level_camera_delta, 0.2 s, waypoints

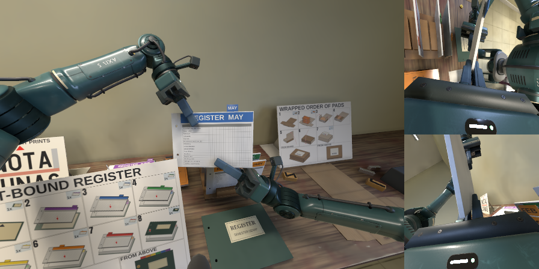R 47 262 270, -86 -42 29, 10 42 90, 5. L -23 164 324, 51 75 -41, -10 -43 -90, 5. Base. Camera 495, 0 54 84, 100 0 0

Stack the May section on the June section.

R500500500500500500495 L500500500500500500519 B500500500
